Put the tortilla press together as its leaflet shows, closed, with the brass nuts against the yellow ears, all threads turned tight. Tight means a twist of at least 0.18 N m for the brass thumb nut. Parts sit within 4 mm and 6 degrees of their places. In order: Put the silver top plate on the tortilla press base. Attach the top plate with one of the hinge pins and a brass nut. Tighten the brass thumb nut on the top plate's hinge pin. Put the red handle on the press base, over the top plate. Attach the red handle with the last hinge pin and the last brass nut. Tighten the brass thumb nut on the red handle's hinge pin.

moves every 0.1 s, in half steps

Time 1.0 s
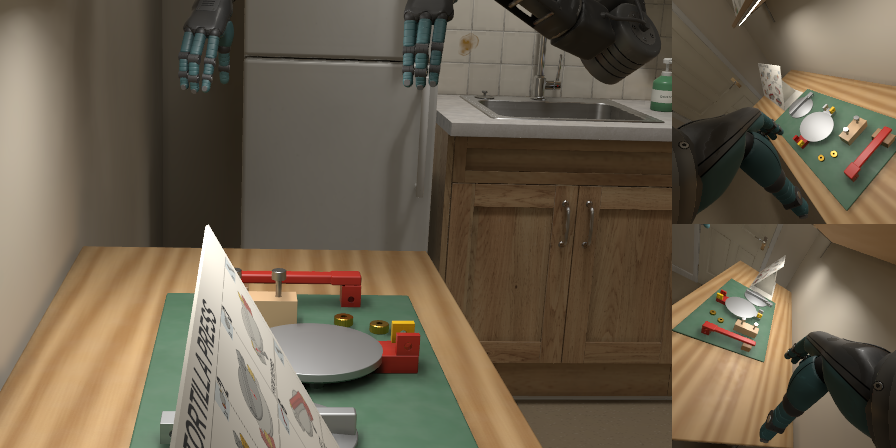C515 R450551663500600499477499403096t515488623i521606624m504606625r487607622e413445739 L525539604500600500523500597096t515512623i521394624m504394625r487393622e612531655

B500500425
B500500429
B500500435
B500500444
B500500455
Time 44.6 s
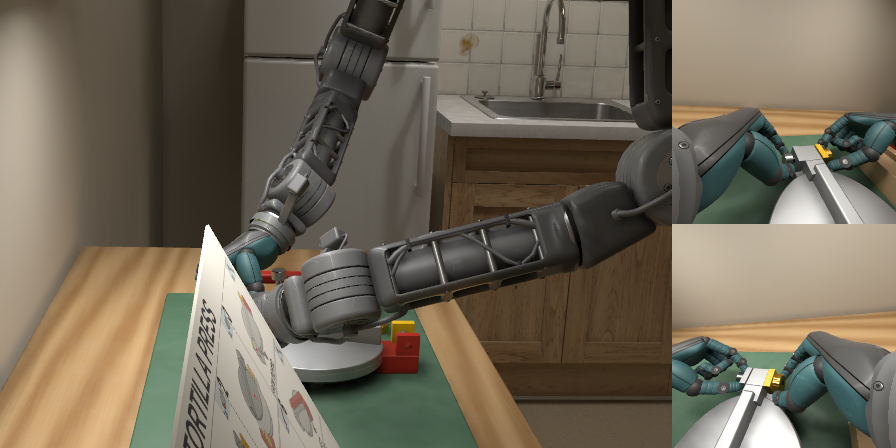C515 R470614550511570430401510494011t515528624i515563625m507545563r490542557e508543666 L472613531487571569599509510006t516467624i516438625m507455563r490457556e586552500

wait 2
Rt500505499i501494498 Lt502486495i502514495
Rt500502500i500498500 Lt500495499i500505499
Rt500499500i500501500 Lt500501500i500499500
Rt500497500i500503500 Lt500503500i500497500
Rt500495500i500505500 Li500497500
Ri500504500 Li500498500
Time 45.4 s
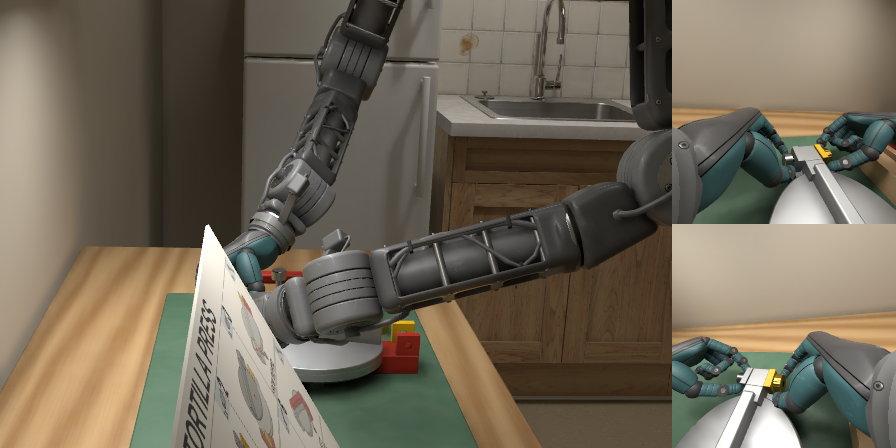C515 R470614550511570430401510494015t514526624i515566626m507545563r490542557e509543666 L472613531486571569599510510010t515470624i516435625m507455563r490457556e587552500

Li501500500
Rt501496500 Li500501500
R500500500501500504500 L500500500500500497500i500501500
R501496502504498522500e522508498 L497500500502502480500
R502492503508496539500t500497500 L494500499502502460500
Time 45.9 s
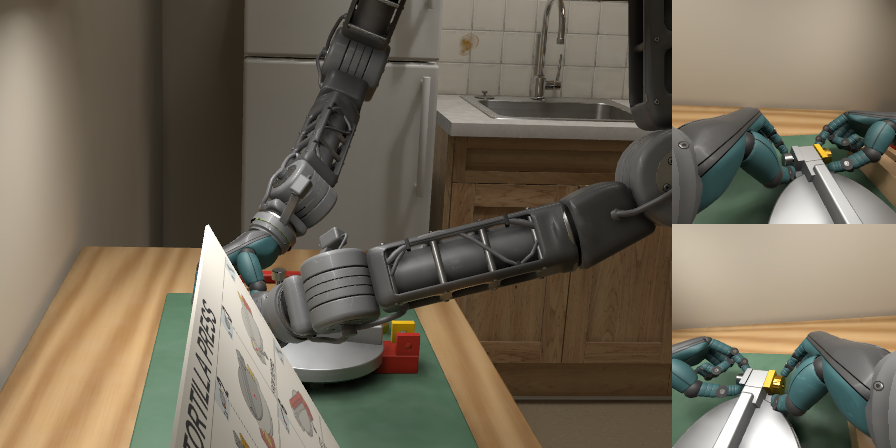C515 R469614550507572431400504494019t515523624i515569626m507545563r490542557e510544666 L472613531491571570599504509011t515471624i516435625m507455563r490457556e585552499

R503494500505498532500t499498500 L492500499503502442500t500502500i500499500m500501503r500501503
R501498502t499499500 L489502499503500426500
R498500501500500503500 L486502498504500421500t500502500i500498500m500501505r500502504
Rt499500501 L488504497503502419500t500502500i499498500m500500506r500501505
Rt500502501i500502500m500499504r500499504 L490506497504502421500m500500505r500501504
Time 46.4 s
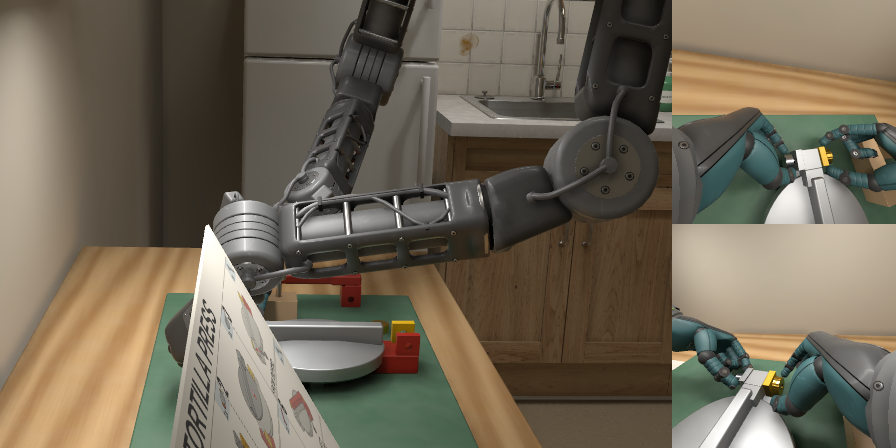C515 R470613550497574433401490492020t515522624i515569626m507545563r490542557e515545666 L471614531535560572582443507013t515473624i516433625m507456568r490459561e563549495

Rm500499505r500499505 L489506499505502422500m500500502
Ri500501500m500499505r500499505 L494504499504504434500m499500502r500501502
Rm500500505r500499504 L494502499502504448500
Rm500500502r500499504 L500504500501502469500t500500501m500500502
Rm500500502 Lm500500502r500500501
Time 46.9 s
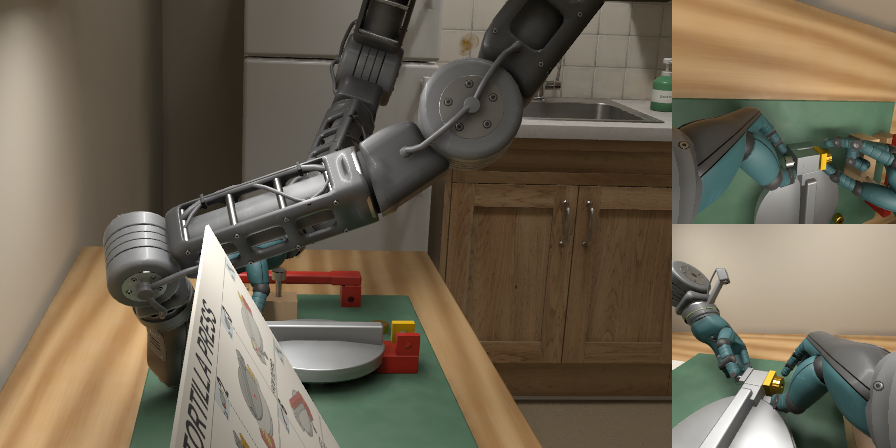C515 R469613550497574433401489492019t515523625i515571626m507544571r490541564e515545666 L470614531562531572542409503015t515474624i515432625m506456572r490460564e533538499

Rm499500502 Lm500500502r500500502
Rr500500501 L502502499500500500500
Rm500500502 Lm500500501
Rm500500502 Lm500500501
Rt500506500i500494500 Lt500494500i500503501
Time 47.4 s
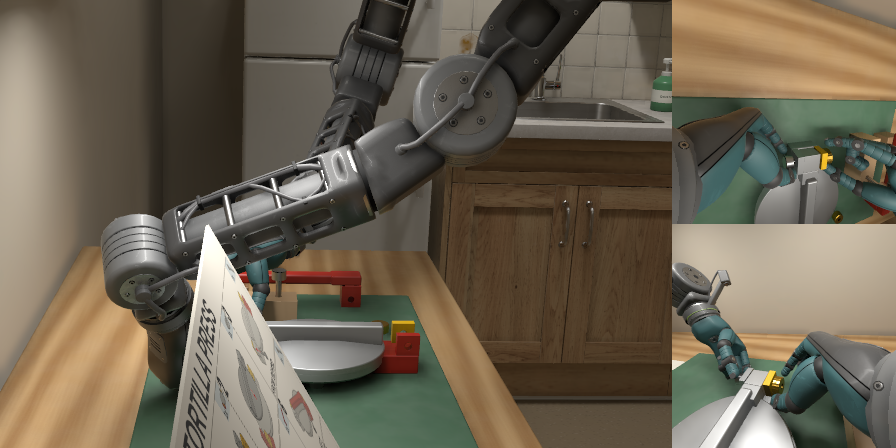C515 R470613550498574433401490492018t515524625i515570626m506543573r490540566e515545666 L471614531562530572541409503014t515474625i515432625m506457574r490460566e533537499

hold
Rt500506500i500494500 Lt500494500i500504500
Rt500500499i500494500 L500500500t500500499i501507500
Ri500494500 Lt500500499
Rt501506499i501495499 Li501506500
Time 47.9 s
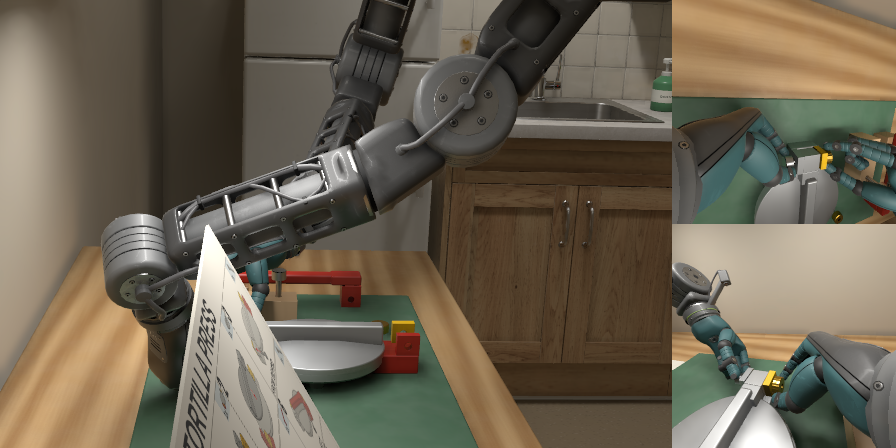C515 R469613550497574433401490492013t515525624i515563626m506543574r490540566e515545666 L471614531562530572541409503009t515471624i516439626m506457574r490460566e533538499

Rt502515497i502490496m500500498r500500498 Lt500495499i500504498
Rt502523494i503484493m500500497r500500497 Lt501487497i501511496m500500498r500500498
Rt502523493i503481493m500500497 Lt502480494i503517493m500500497r500500497
Rm500500497r500500497 Lt502479493i503520492m500500497
R497500500500500497500m500500497r500500497 L500500500498500501500m500500497r500500497
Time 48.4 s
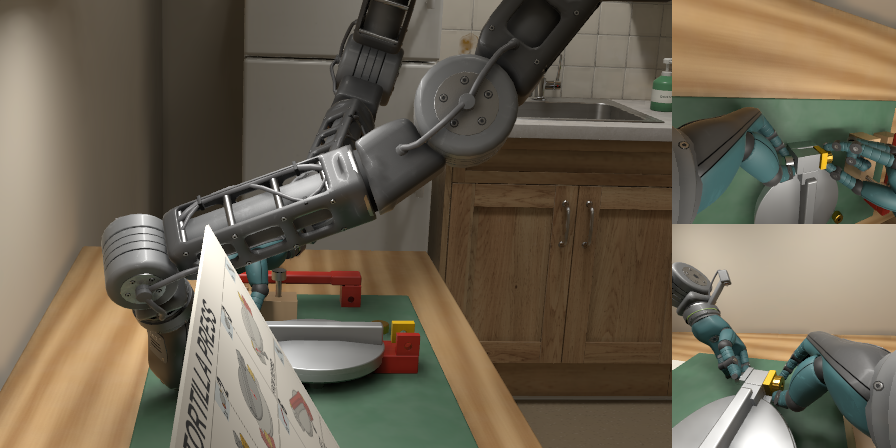C515 R470613550498574433401490492010t515528624i516563625m506544570r490540562e515545666 L471614531562531572541409503006t515469624i516440625m506456571r490460563e533538499

R496500498502500483500m500500497 L500498500498500517500m500500497r500500497
R493500498503500465500m500500497r500500497e435480505 L501496502497500535500m500500497
R493500498503500449500e404466504 L504496502495500549500m500500497r500500497
R493500498506498442500m500500497r500501497 L505494504494500558500
R493502498506498439500 L506494505496500559500i503518493m500500497r500499497
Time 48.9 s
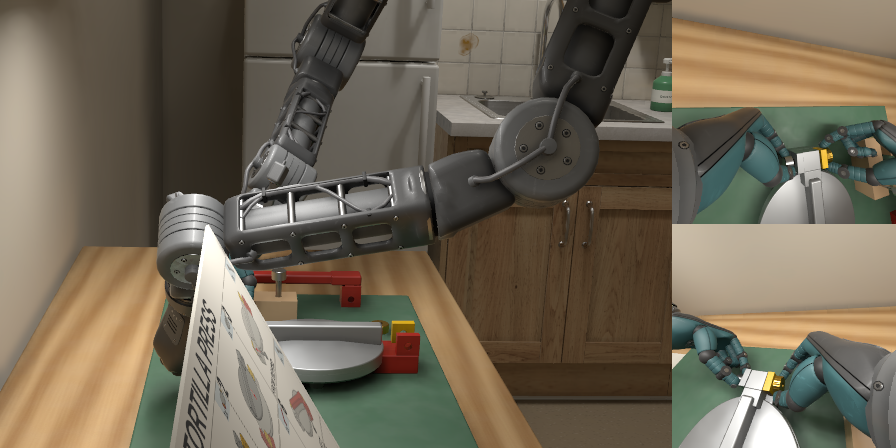C515 R469613550526571435404528493010t514528624i516563625m506544566r490541558e499539666 L471614531546554570572431506006t515470624i516441625m507456567r490460559e552547495

R495504496506500442500m500500497r500501498 L508494504497500558500
R495504496505500445500 L508496504496500556500m500500497r500499498
R496504498505498445500e425456472 L508498504496500556500
R494504499505498445500t504521494m500501499r500501499e445470469 L506500505497500555500
R493506498504500446500e478496469 L508500507497500555500m500499498r500499499
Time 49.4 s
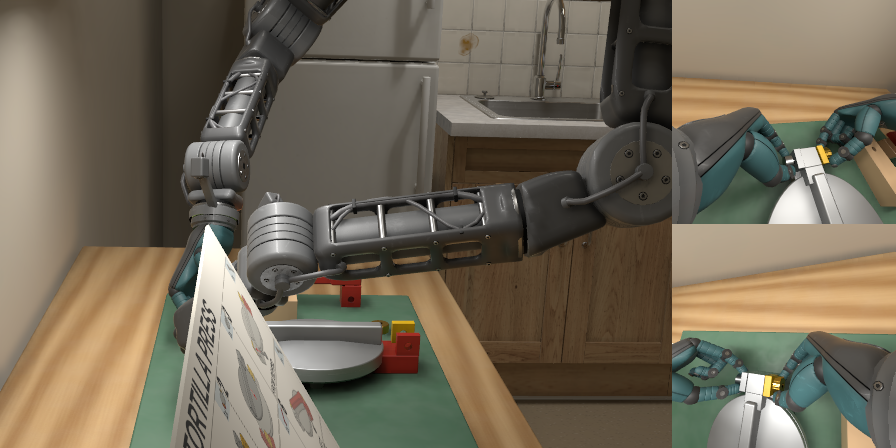C515 R468614550557553438429571496010t514528624i516562625m506544563r490542556e480530661 L471613531513572568597475508006t515470624i516441625m507456564r490458556e575551495

R495506496504500446500e504518466 L509502505496500556500e565502505
R496504495505500448500 L509502505496500554500
R499504496503500449500 L509504505497500551500
R498502497501500466500t505522493 L505504506497500535500
R499500496499498486500 L504506505498498517500
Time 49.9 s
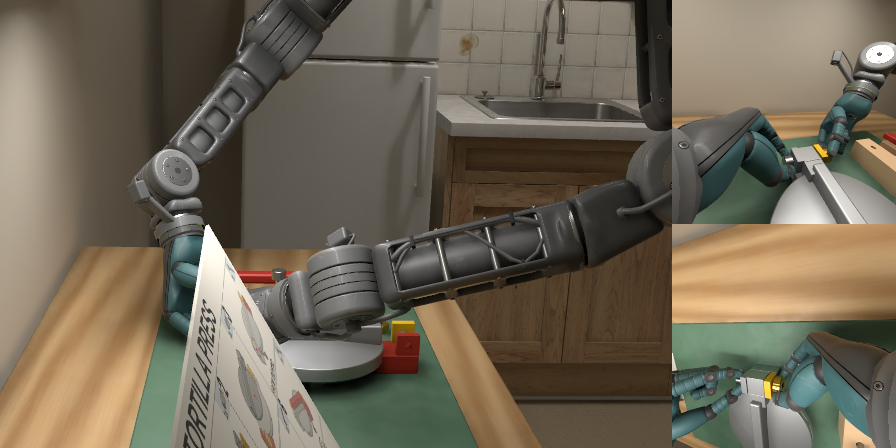C515 R468614550573529439462592498010t514528625i516562625m506545563r490543556e480533652 L472613531483574566598516508006t515469624i516441625m507455562r490458556e588551496

hold
R502500496500500500500
hold
hold
Rt504520494i502483494r500501500 Lt501482494i503517493r500499500
Rt502509498i501492498 Lt500492498i501508498
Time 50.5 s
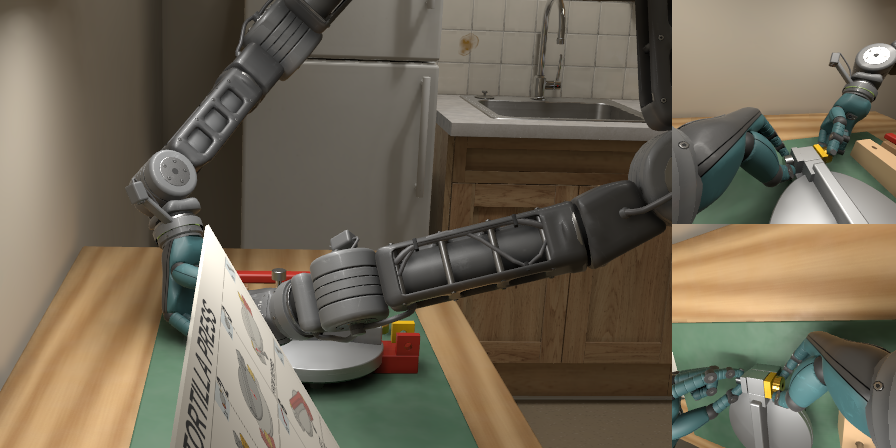C515 R468614550574529439462593498010t514528625i516562625m506545563r490543556e480534651 L472613531482573566598517509007t515469624i516441625m507455562r490457556e588551497

Rt500499500i500501500r500499500 Lt500501500i500499500r500501500
Rt500497500i500502500r500499500 Lt500503500i500498500r500501500
R500500497t500496500i500504500 Lt500504500i499496500
Rt501494500i500507500m500500502r500499503 L500502503t500505500i499493500m500500502r500501503
Rt501497500m500499507r500499505 Li500493500m500501507r500501505
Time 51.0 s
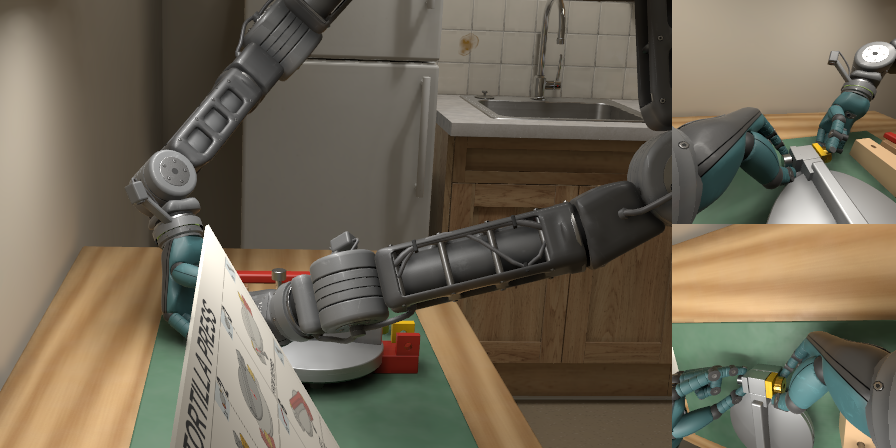C515 R468614550574529439462593498018t514524625i515568626m506545563r490542556e480534651 L472613532482573566598517509013t515473624i515436626m507455563r490458556e588551497

Rt501499500i500503500m500499509r500500507 Lt500504501i500496500m500501505r500502508
Rt500501500m500499507r500499506 Lm499501507r500501506
R503500500500500513500m500500502r500499505 L500500500502502486500t500504501i500501500m499500505r500500505
R504498502497500532500m500500502 L497500500504502466500m500500505
R502494503497500548500m500500502 L493500498505500451500t500504500
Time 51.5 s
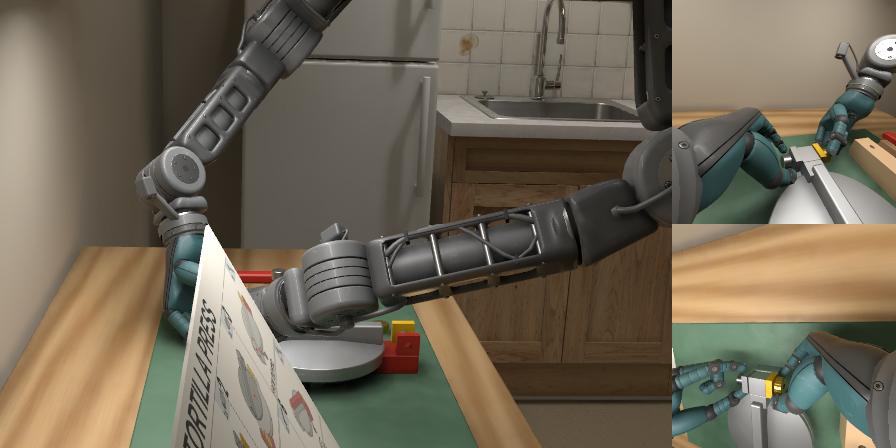C515 R468614550570536439452588497019t515523625i515571626m506543572r490540565e480533654 L472613532491574567600505508016t515475625i515432626m506456572r490459565e585551495

R505494504496500554500r500500501 L492502496504498444500m500500502
R506492501495500555500 L492502496504498441500t500501500
R507494499493500556500m500500501 L492502496504500441500t500497500
R506494498493500556500e566534530 L490500497506500442500
R507496499494500558500e595550525 L492502499504500444500t500497500
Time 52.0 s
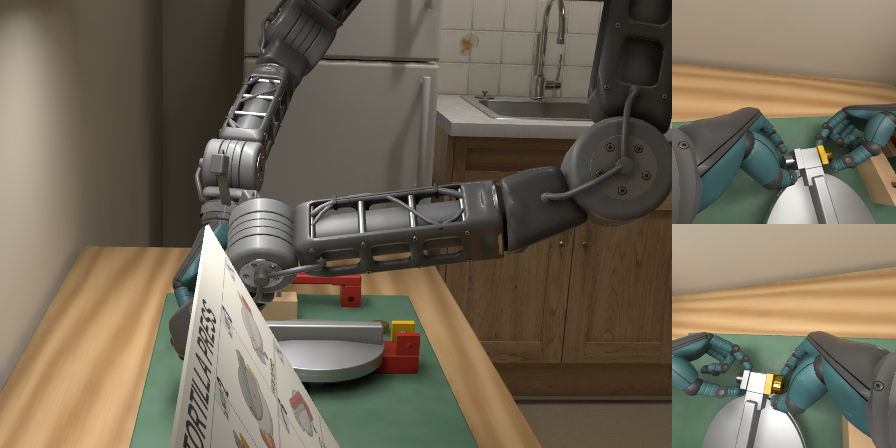C515 R469613550545563436416554493019t515523625i515571626m506543574r490540566e488535664 L471613531528565570588454507016t515476625i515432626m506457574r490459566e567550493

R507496499494500561500e624558515 L494506499504500441500
R506496501494500563500e652562503 L493506498505500435500
R505500504495502565500e670556487 L493506498505500435500
R505504506496504559500 L494506499504502444500
R505506506498502547500 L497506500503502455500
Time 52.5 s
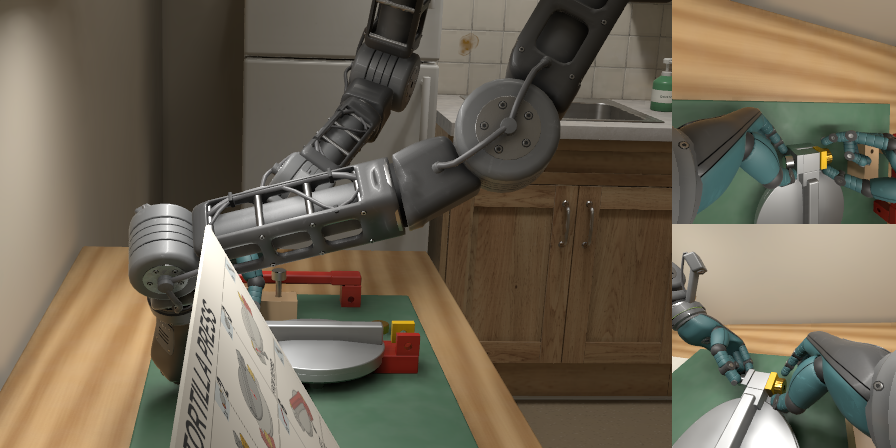C515 R469613550506574433400501492019t515523625i515571626m507543574r490540566e525548664 L471614531558537572550414504015t515474625i515432626m506457574r490459566e540541496

R502504503500500526500 L498502501502500476500
L500500500499500493500
R500502500
hold
hold
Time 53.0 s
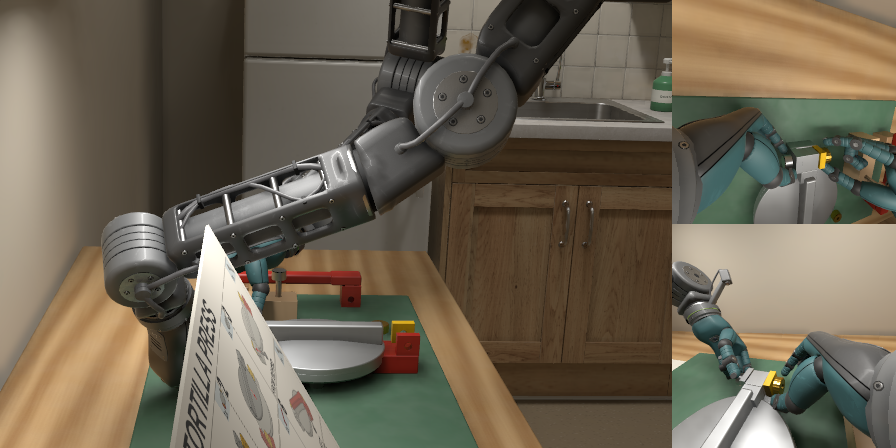C515 R470613550498574433401490492019t515523625i515571626m507543574r490540566e533549661 L471614531562530572540409504015t515474625i515432626m506457574r490459566e533538499

Rt500503500i500497500 L502502499t500497500i500503500
Rt500506500i500494500 Lt500495500i500506500
Ri500494500 Lt500495500
Rt500501500i500494500 Lt500495500i501506500
Ri500494500 Lt500499500i501506500
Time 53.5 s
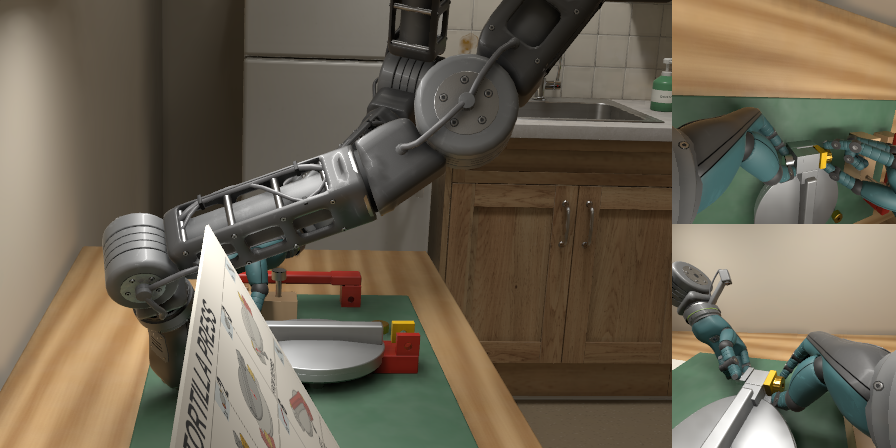C515 R470613550498574433401490492013t515525625i515564626m507543574r490540566e533549661 L471614531562530572540409504008t515470625i516438626m506457574r490459566e533538499

Ri500493500 Lt500497499i500503499
Rt501508498i501494498 Lt501489497i501510497m500500498r500500499
Rt502516496i502489496m500500498r500500498 Lt501481494i502516494m500500497r500500497
Rt502523493i503482492m500500497r500500497 Lt502479493i504520492m500500497
R497498500500502487500t502523493i503481492m500500497 L500498500498500514500m500500497r500500497
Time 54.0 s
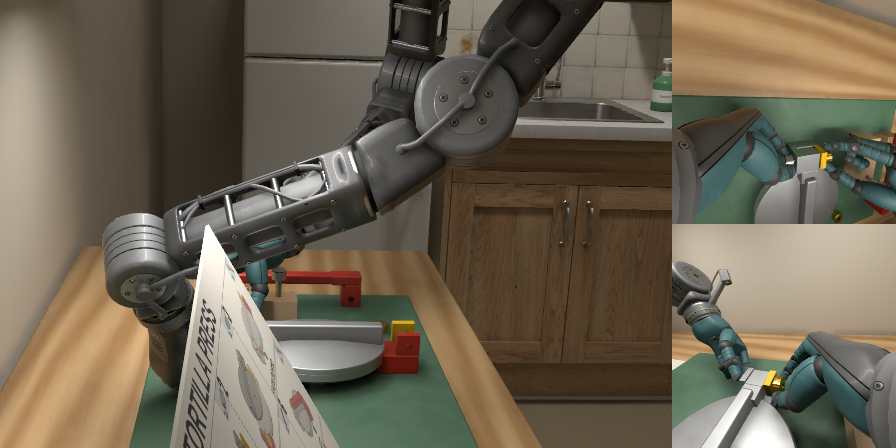C515 R470613550499574433401491492010t515527624i515562625m507543572r490540564e533549661 L471614531562531572541409504006t515469624i517440626m506456571r490459563e533538499

R494498499503502468500m500500497r500500497 L500496500496500534500t502479493i503520492m500500497r500500497
R493500498505500451500i503481493m500500497r500500497e378476526 L503494500495500549500m500500497
R492502499506498442500m500500497 L504494502497500558500m500500497r500500497
R493502501506498439500m500500497r500500497 L507494499497500561500
R493504501505500435500 L508494501496500564500m500500497r500499497
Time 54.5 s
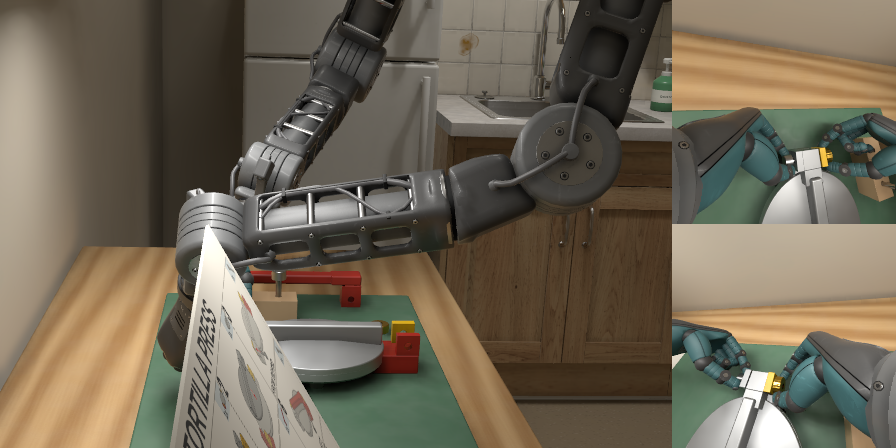C515 R469613550533569435407537493010t514527624i515562625m507544568r490540560e507544665 L471613531540559570579439506006t515469624i516440625m506456567r490459559e557547493

R493506501506500432500m500500497r500501497 L508496501495500565500
R491506502507500431500e434480470 L508496501494500568500m500500497r500499498
R490506500508498425500m500500497r500501498e460498455 L511498501495500575500
R494506499505498425500e471506444 L513500500495500575500
R496504498504500436500 L510500500495500565500m500499499r500499499
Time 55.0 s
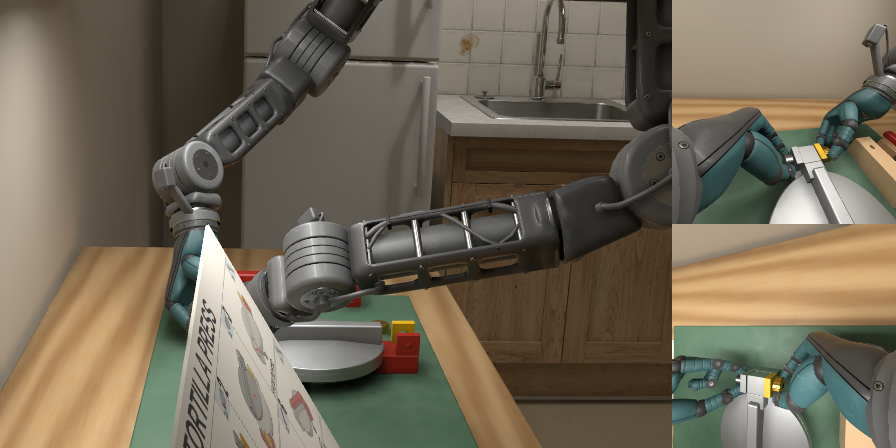C515 R468614550569539438449586497010t514527624i515561625m507544564r490542557e492540656 L472613532495574567600499507006t516469624i516440625m506456564r490458557e583551494

R496502498503500455500m500501499r499501499 L506502501496498546500
R499502498502500476500 L503502498498498524500
R499500498 L500502500
hold
hold
Rt502513497i502488497 Lt501487496i502512496
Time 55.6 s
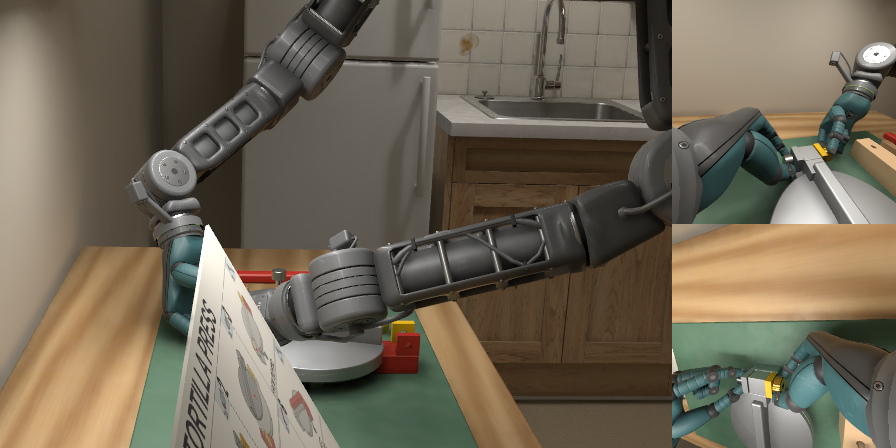C515 R468614550574528439463593498011t514527624i515562625m507545563r489543556e490541650 L472613531483573566598515508006t516469624i516440625m506455563r490457556e588551496

Rt500502500i500498500 Lt500498500i500502500
Rt500498500i500502500 Lt500502500i500498500
Rt500496500i500503500 Lt500504500i500497500
Rt500495499i500506499m500500502r500499502 Lt500506499i500494499m500500502r500501502
Rt501497500i500507500m500499505r500499505 L500500500i500494500m500499504r500501505
